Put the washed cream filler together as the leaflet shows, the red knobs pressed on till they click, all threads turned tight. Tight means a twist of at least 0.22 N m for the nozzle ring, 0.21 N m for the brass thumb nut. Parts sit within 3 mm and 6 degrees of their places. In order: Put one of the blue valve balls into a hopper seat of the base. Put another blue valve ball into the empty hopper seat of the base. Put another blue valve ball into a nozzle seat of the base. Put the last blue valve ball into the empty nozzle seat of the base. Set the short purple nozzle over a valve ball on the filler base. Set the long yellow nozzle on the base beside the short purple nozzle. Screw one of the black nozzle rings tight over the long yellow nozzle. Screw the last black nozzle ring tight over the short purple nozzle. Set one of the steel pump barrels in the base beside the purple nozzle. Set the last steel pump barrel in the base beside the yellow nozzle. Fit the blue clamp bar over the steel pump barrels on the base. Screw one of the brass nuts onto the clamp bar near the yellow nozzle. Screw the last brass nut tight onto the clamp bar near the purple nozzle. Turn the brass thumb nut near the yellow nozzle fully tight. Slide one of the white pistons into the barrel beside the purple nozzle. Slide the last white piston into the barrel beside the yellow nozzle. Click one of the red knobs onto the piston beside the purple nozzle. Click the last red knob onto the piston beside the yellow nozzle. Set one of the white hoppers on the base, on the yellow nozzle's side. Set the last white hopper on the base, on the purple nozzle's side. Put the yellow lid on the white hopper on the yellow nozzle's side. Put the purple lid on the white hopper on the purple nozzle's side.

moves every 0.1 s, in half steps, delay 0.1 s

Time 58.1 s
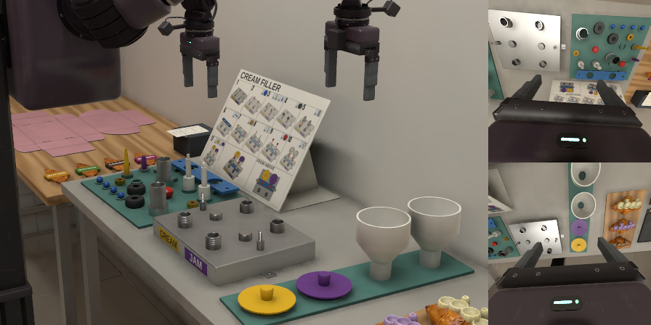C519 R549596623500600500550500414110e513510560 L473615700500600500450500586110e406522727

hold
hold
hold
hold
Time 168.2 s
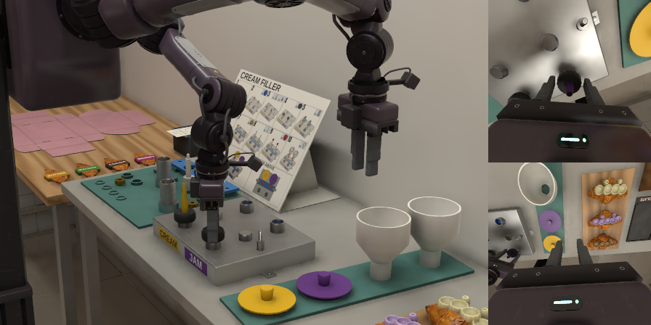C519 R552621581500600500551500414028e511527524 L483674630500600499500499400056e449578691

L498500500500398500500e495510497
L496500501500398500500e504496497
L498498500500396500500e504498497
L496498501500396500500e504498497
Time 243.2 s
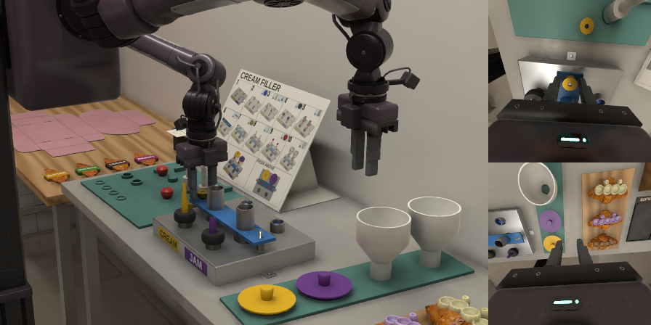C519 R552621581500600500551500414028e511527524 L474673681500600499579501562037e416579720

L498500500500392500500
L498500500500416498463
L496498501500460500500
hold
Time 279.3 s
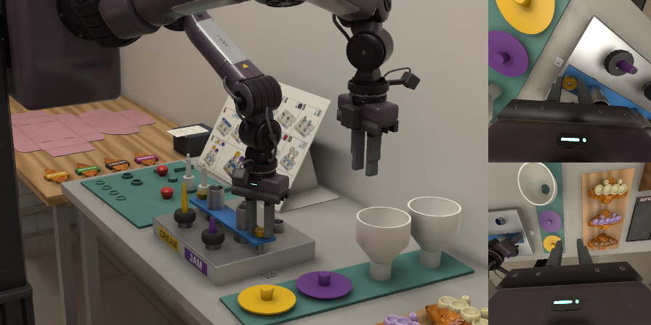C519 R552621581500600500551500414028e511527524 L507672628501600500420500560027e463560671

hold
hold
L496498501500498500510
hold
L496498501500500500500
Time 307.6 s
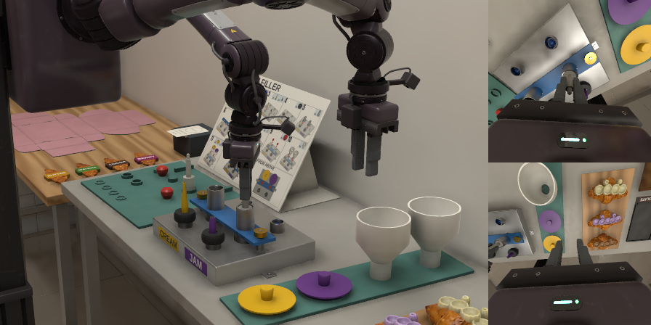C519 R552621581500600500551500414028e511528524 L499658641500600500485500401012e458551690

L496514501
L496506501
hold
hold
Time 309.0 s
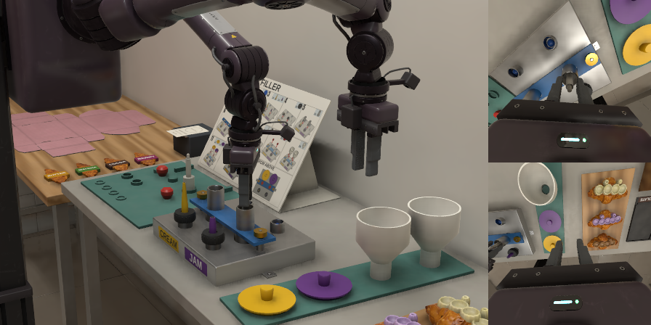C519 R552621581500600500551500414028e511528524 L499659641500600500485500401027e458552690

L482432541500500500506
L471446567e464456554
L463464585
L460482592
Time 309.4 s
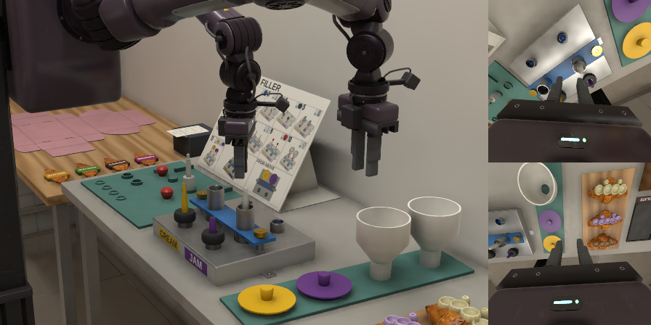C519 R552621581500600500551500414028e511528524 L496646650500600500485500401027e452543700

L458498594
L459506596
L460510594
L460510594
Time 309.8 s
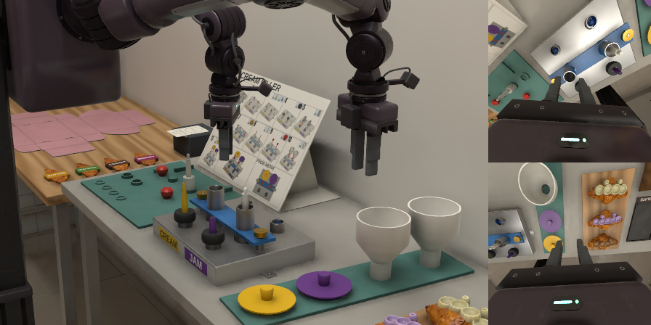C519 R552621581500600500551500414028e511528524 L487644671500600500485500401033e439539714

L459510596e437492540
L458510594e439492533
L458510594e443498528
L461510596e440504527
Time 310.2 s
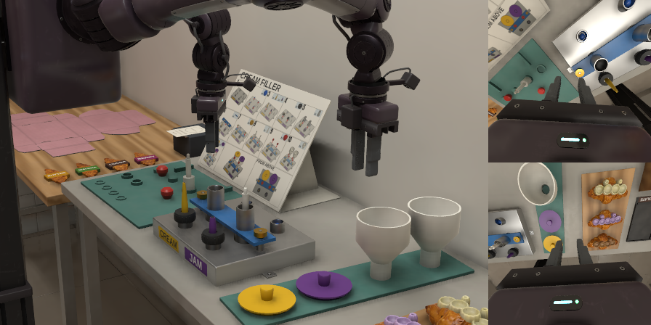C519 R552621581500600500551500414028e511528524 L479647692500600500485500401033e424538724

L460512594e438520525
L460512594
L458512594e448518515
L460514594e451522512
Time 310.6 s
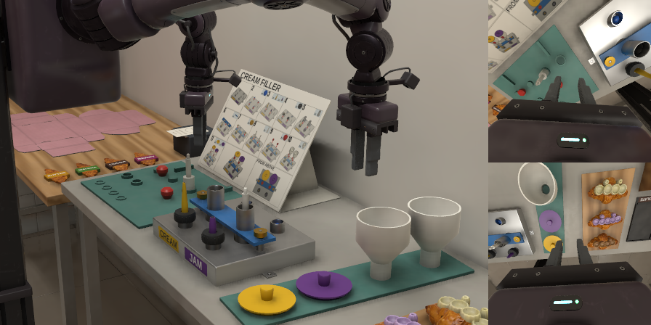C519 R552621581500600500551500414028e511528524 L471649713500600500485500401033e409541729

L463522585
L470530570
L479532547
L489532525
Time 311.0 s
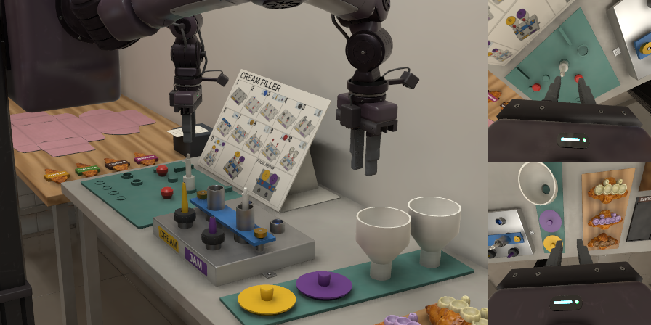C519 R552621582500600500551500414028e511528524 L463654732500600500485500401033e400544731

L495522507
L498508500
hold
hold
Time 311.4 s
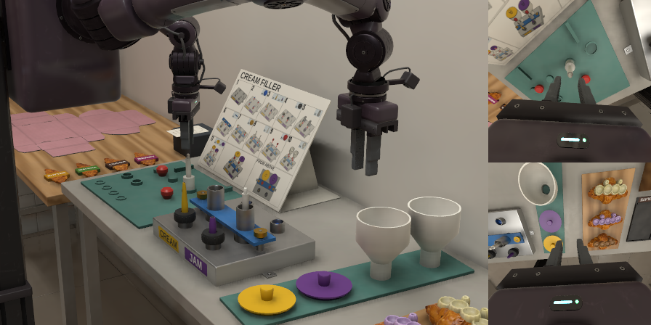C519 R552621582500600500551500414028e511528524 L462660736500600500485500401033e401547731

hold
hold
L500510498
L499524496
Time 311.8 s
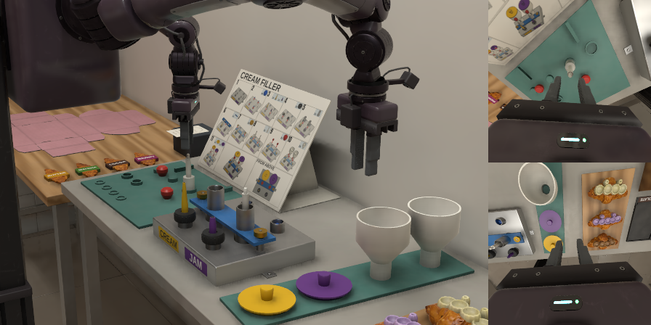C519 R552621582500600500551500414028e511528524 L462660736500600500485500401033e401547731

L499538496
L502544498
L500542498
L498534498
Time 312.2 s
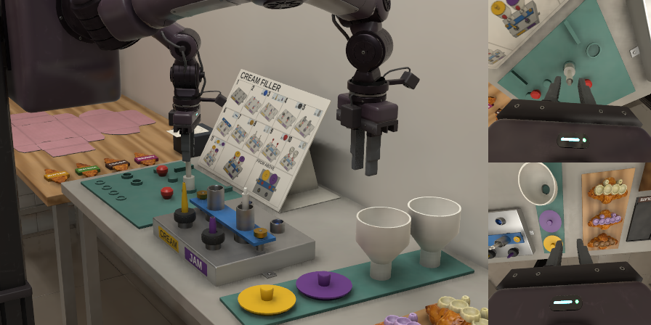C519 R552621582500600500551500414028e511528524 L462669735500600500485500401033e404550731

L498524498
L498518498
L498510498
hold
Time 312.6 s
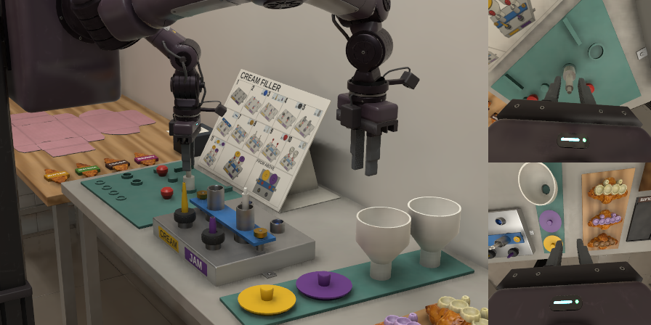C519 R552621582500600500551500414028e511528524 L462674735500600500485500401033e406554730

hold
L498498500500500500466
hold
L498498498
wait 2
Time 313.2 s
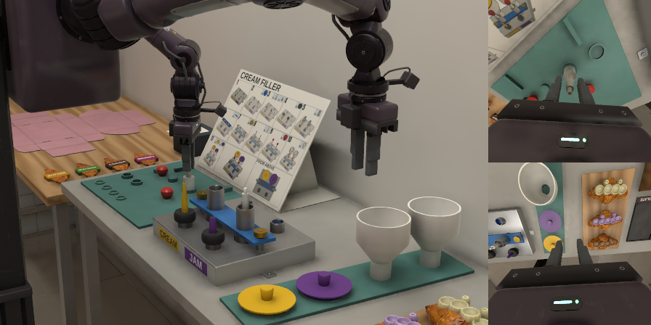C519 R552621582500600500551500414028e511528524 L462674735500600500485500401024e407554730

hold
L498496498
L499482496
L500464492
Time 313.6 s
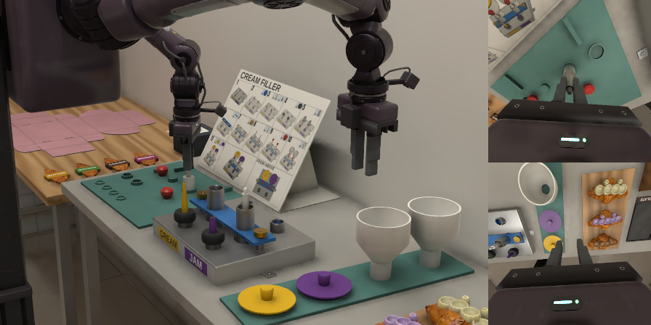C519 R552621582500600500551500414028e511528524 L462674735500600500485500401012e406554730

L507448474
L511440453
L517442433
L524448419
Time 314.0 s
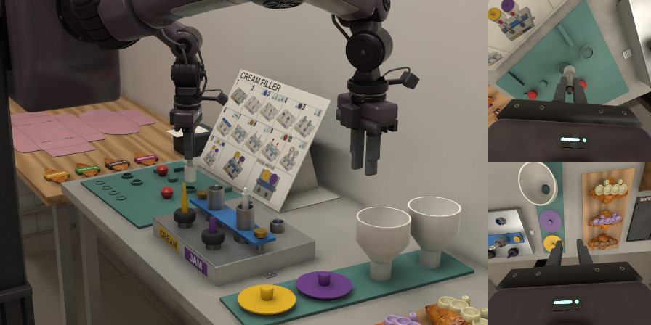C519 R552621582500600500551500414028e511528524 L464664730500600500485500401012e404549731

L526456411500500500500
L525462407
L526464409
L526464409
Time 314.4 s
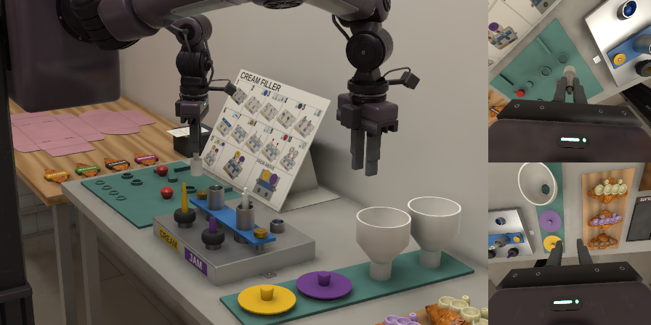C519 R552621581500600500551500414028e511528524 L470654710500600500485500401012e408547730

L524462407
L524462409e559486478
L526464409
L524466409
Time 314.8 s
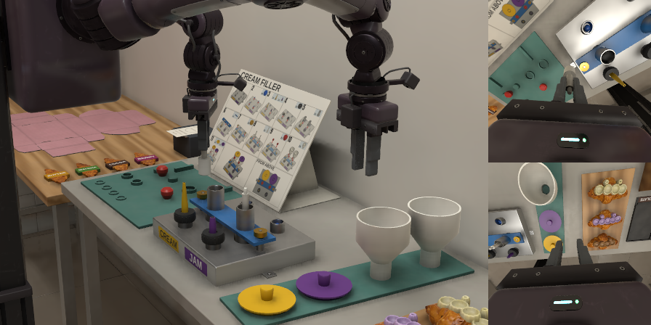C519 R552621581500600500551500414028e511528524 L476646690500600500485500401012e420544726

L522472418
L518482431
L511498453
L505512476
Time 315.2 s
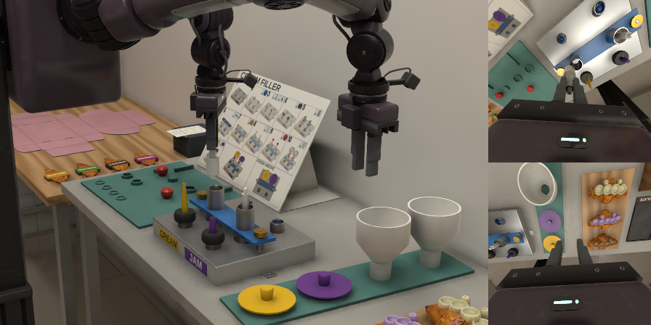C519 R552622581500600500551500414028e511528524 L481640672500600500485500401012e432543719

L500512492
hold
hold
hold
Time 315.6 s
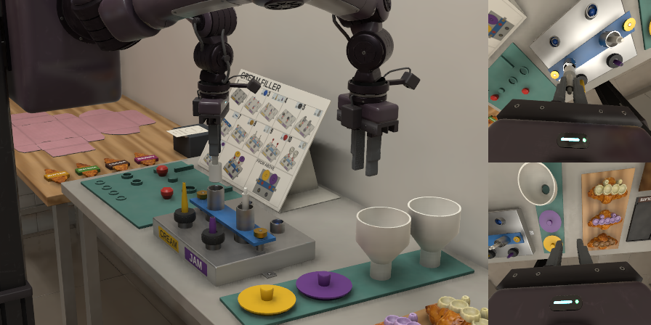C519 R552621581500600500551500414028e511528524 L482642668500600500485500401012e435545717

L498506500
L498516500
L496520501
L496518501
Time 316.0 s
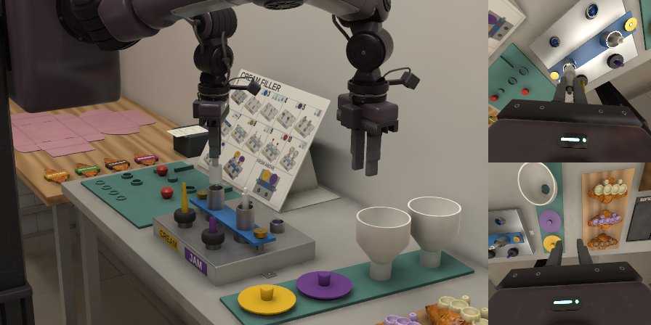C519 R552621581500600500551500414028e511528524 L483644668500600500485500401012e435546717

L496516501500500498500
L496514501
hold
hold
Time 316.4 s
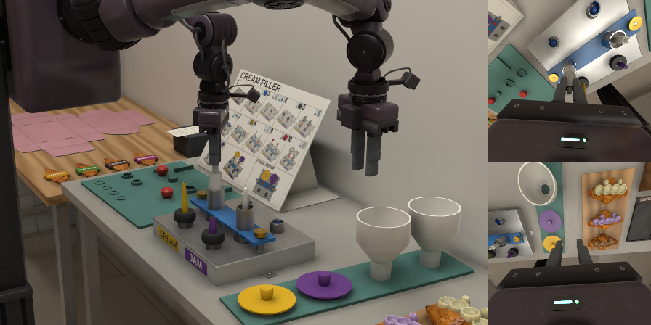C519 R552621581500600500551500414028e511528524 L482648668501600500485500401012e436548717

hold
L498512500
L496528501
L496536501
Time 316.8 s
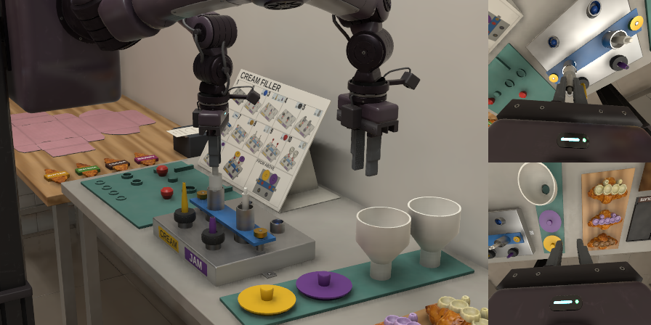C519 R552621581500600500551500414028e511528524 L482649668500600500485500401012e436549717

L498538500e509518492
L498534500e512512489
L496526501e509510492
L496520501e503516495
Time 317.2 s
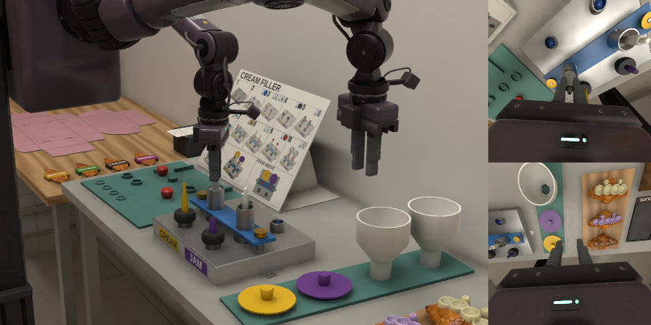C519 R552621581500600500551500414028e511528524 L482658668500600500485500401012e437553715

L496514501e503514495
L496508501
hold
L498498500
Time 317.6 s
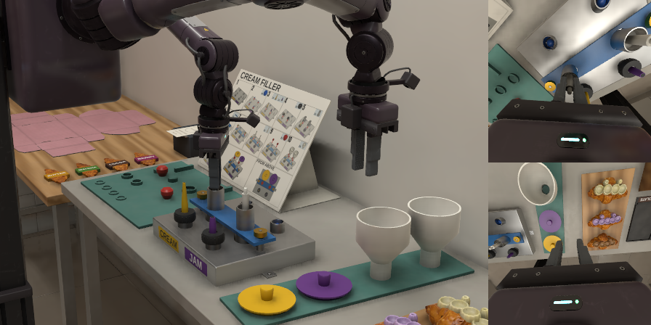C519 R552621581500600500551500414028e511528524 L482661668500600500485500401012e438555715

hold
L498498500500500500515
hold
hold
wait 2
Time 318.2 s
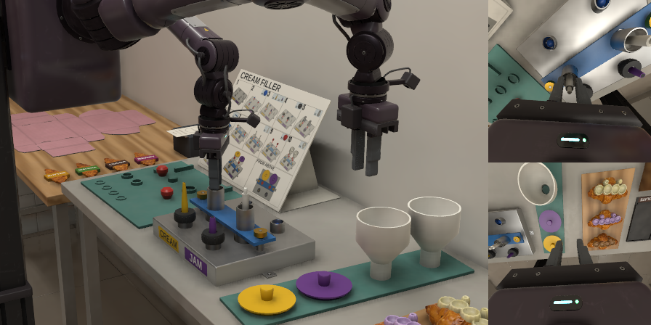C519 R552621581500600500551500414028e511528524 L482661668500600500485500401028e438555715

hold
L496496501
L496484501
L496468501
L493450508
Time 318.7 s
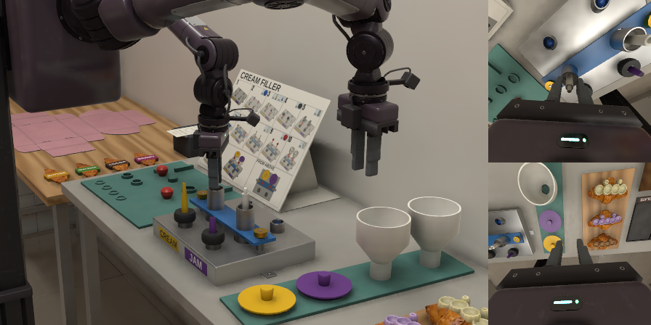C519 R552621581500600500551500414028e511528524 L482660668500600500485500401027e437554715

L489438515500500500520
L476448534
L462468555
L454494571
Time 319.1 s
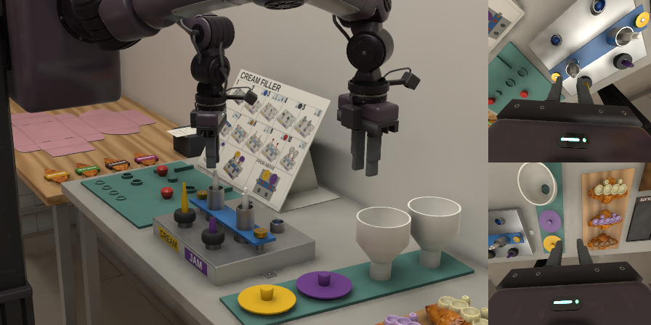C519 R552622581500600500551500414028e511528524 L480648672501600500485500401027e432548720

L449514580
L447528580e434500528
L448534576
L452538573
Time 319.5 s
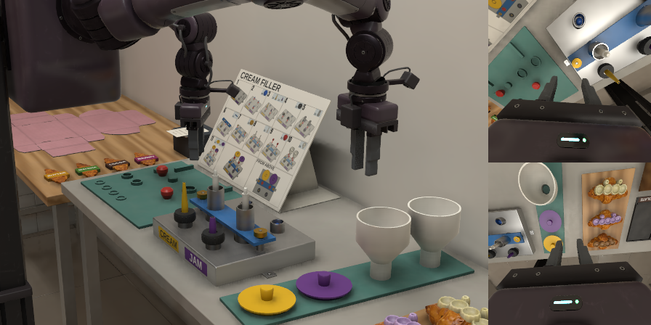C519 R552621582500600500551500414028e511528524 L470650689500600500485500401047e416546727

L452540575
L452540575
L452542573
L453546569e456524503
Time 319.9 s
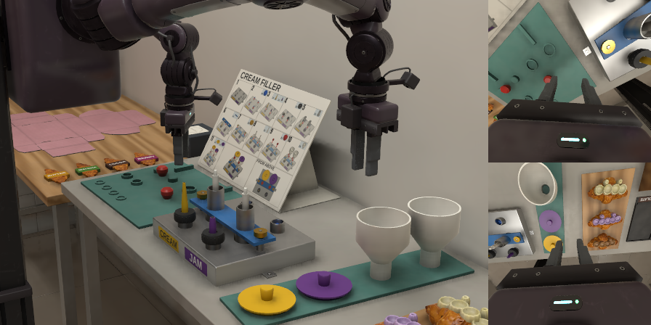C519 R552621581500600500551500414028e511528524 L459659706500600500485500401047e402549731

L456550564e465526501
L466552552
L477550536
L486540519
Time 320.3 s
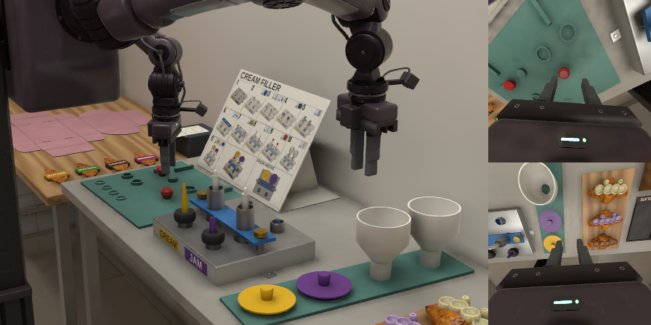C519 R552621582500600500551500414028e511528524 L450671720500600500485500401047e394554732

L493528508
L496514501
hold
hold
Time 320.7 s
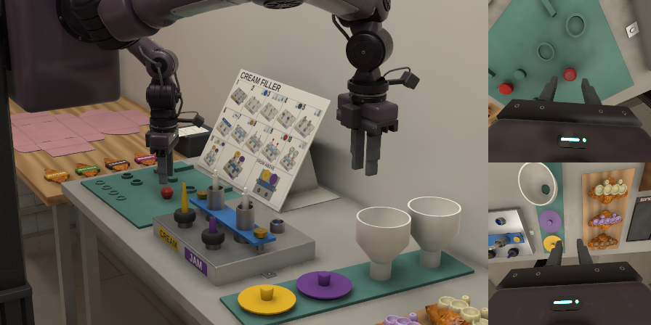C519 R552621582500600500551500414028e511528524 L449678723500600500485500401047e395556731

hold
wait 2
L500498498
L502498498
hold
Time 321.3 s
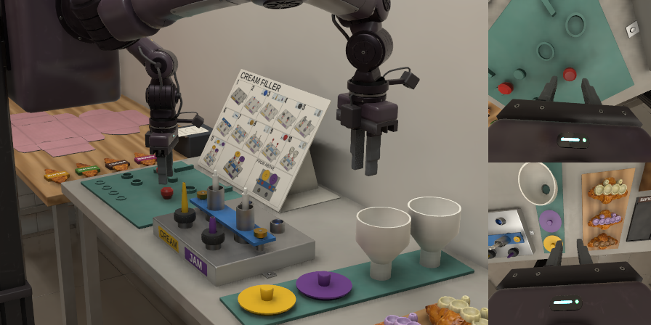C519 R552621582500600500551500414028e511528524 L449678723500600500485500401047e395556731

hold
hold
L498514498
L498528498
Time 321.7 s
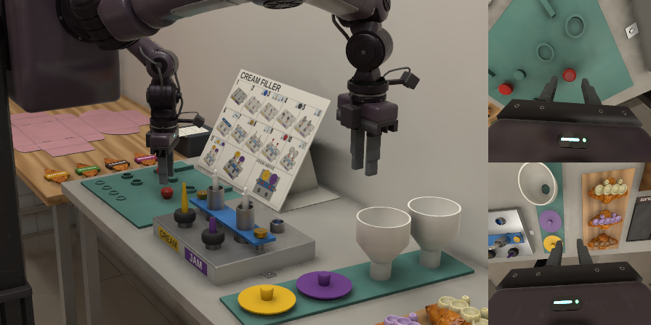C519 R552621581500600500551500414028e511528524 L449678723501600500485500401047e395556731

L498534500e515526495
L498534500500500500500e511530494
L498528500
L498520498
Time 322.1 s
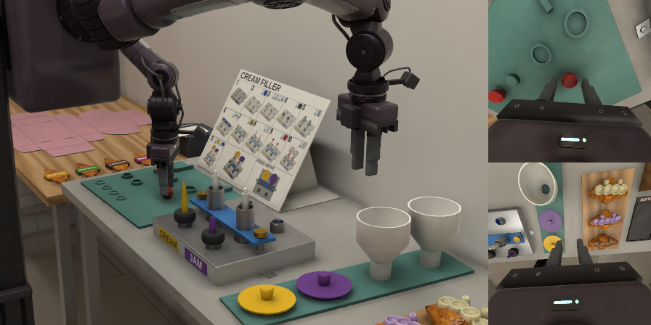C519 R552621582500600500551500414028e511528524 L449686723500600500485500401047e397561730

L498510498
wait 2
L498498498500500500460
L498498498500500500460
L500498498500500500460
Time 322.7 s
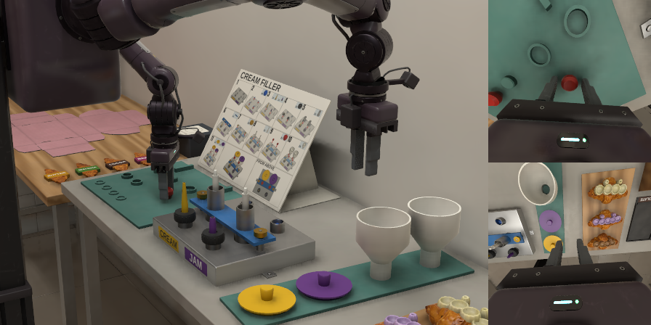C519 R552621581500600500551500414028e511528524 L449688723500600500485500401047e398563730

hold
L498500500500500500460
L498500500500500500469
L498496500
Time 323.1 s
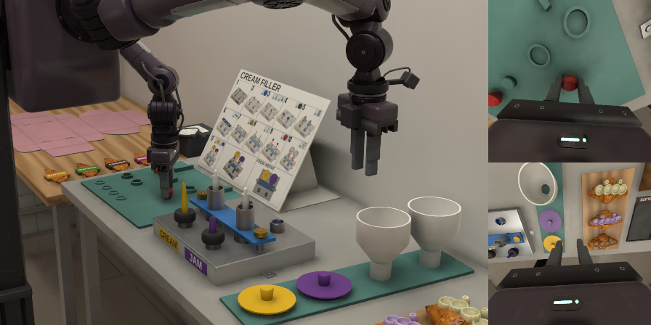C519 R552621581500600500551500414028e511528524 L449688723500600500485500401030e398563730

L498482500
L498464498
L498442498
L499426496
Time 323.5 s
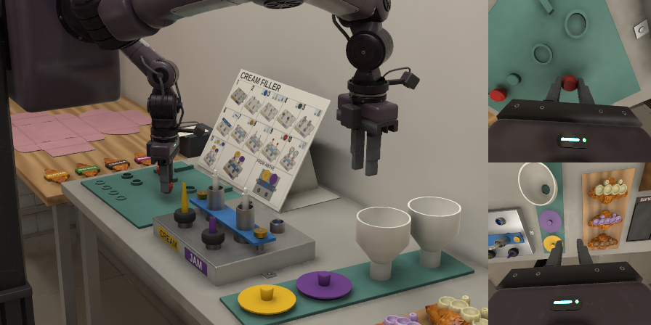C519 R552621582500600500551500414028e511528524 L449682723500600500485500401030e396561730

L508416482
L518412468
L529422451
L538436437
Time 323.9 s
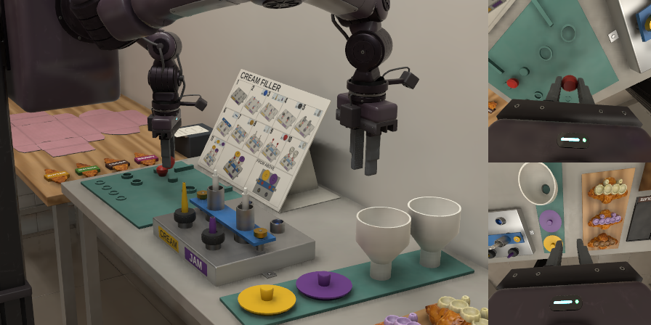C519 R552621582500600500551500414028e511528524 L452664718501600500485500401030e391554732

L544448425e555484499
L545458421
L546466419
L548472416
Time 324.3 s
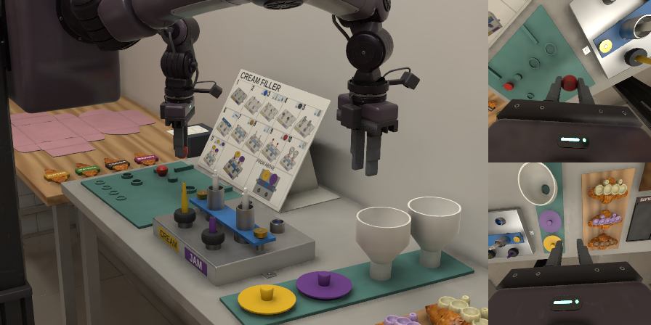C519 R552621581500600500551500414028e511528524 L462653702500600500485500401030e401551731

L548474416
L548474416
L548474416
L548474416e586482460
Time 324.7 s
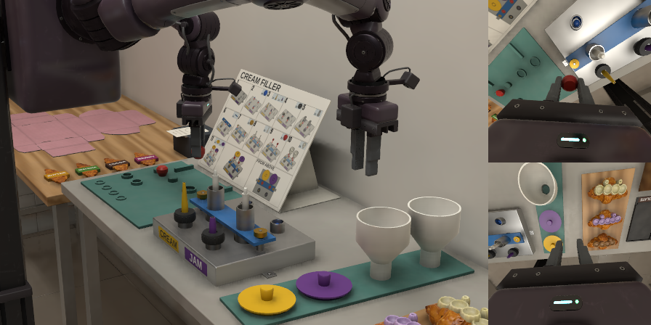C519 R552621581500600500551500414028e511528524 L473647683500600500485500401030e418551727

L548474418e588470451
L548474418e581476446
L546476417e576470441
L546476417e572462434
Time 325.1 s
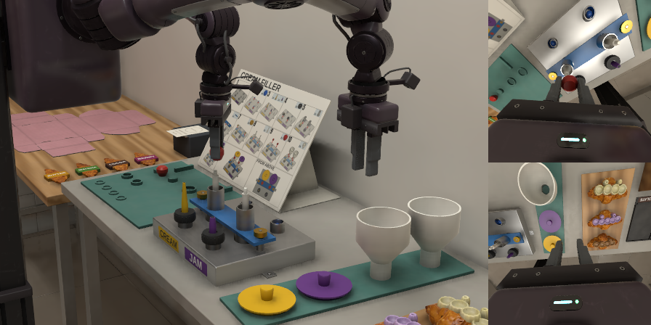C519 R552622581500600500551500414028e511528524 L485642664500600500485500401030e437546716

L548484418e568470424
L545496421e561492422
L539512433
L528526449
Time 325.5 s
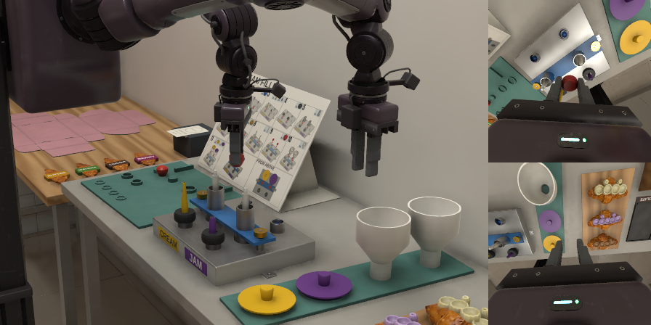C519 R552621581500600500551500414028e511528524 L496640646500600500485500401030e452541700

L513532473
L502528491
L498516500
hold
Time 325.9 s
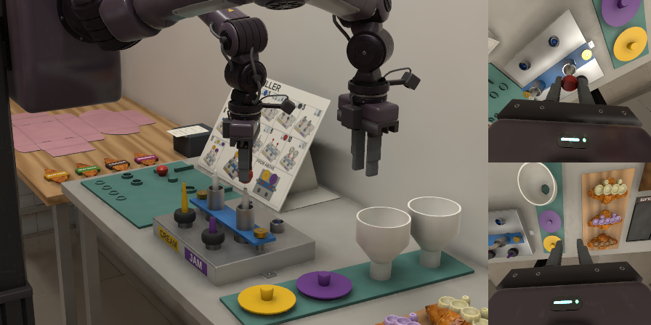C519 R552621581500600500551500414028e511528524 L499646640500600500485500401030e457545693

hold
hold
hold
hold
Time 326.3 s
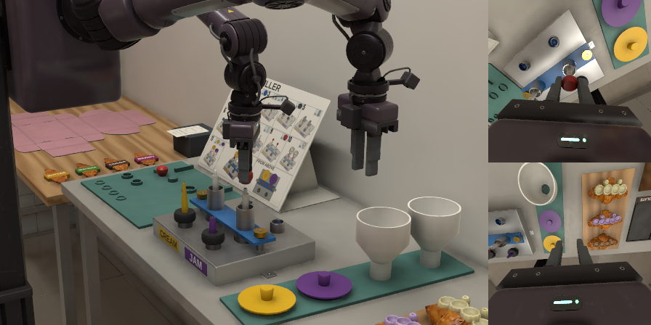C519 R552621581500600500551500414028e511528524 L499646640500600500485500401030e457546692

L495498503
hold
hold
hold
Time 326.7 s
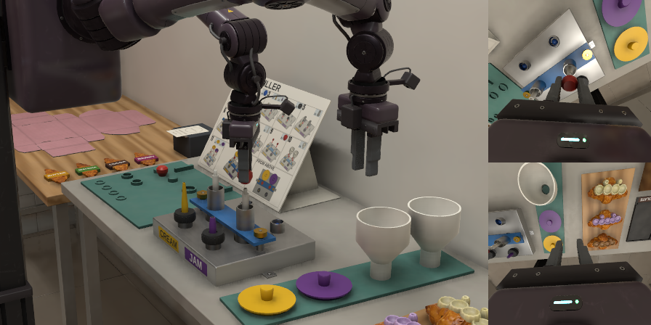C519 R552621581500600500551500414028e511528524 L499646641500600500485500401030e457546693

hold
L496506499
L496514499
L498516500
L498514502
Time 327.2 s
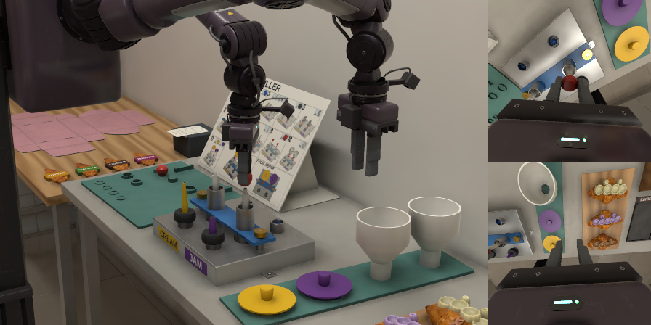C519 R552621581500600500551500414028e511528524 L499648640500600500485500401030e457547692

L496514501
L496514501
hold
hold
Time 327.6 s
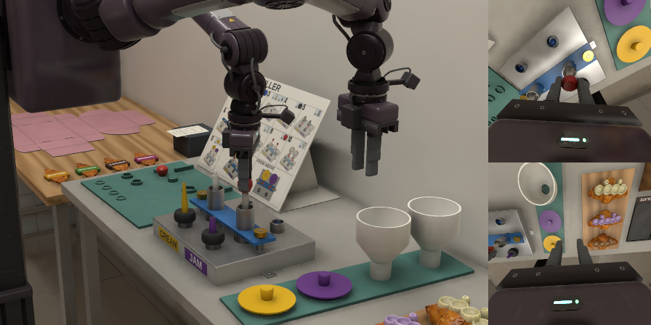C519 R552621581500600500551500414028e511528524 L499652641500600500485500401030e457549692

hold
L496508501
L496518501
L496526501
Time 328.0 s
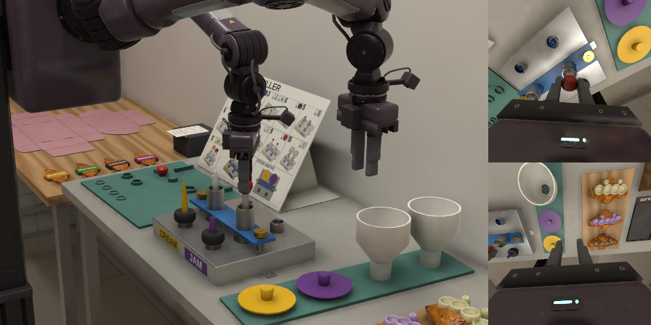C519 R552621581500600500551500414028e511528524 L499652641500600500485500401030e457549692

L496532501
L496534501
hold
hold
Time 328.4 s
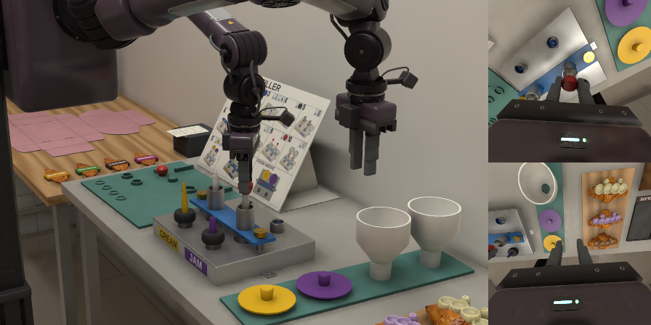C519 R551621581500600500551500414028e511528524 L499652641501600500485500401030e457549691

L494528501
L494518501
L494506501
L494490501
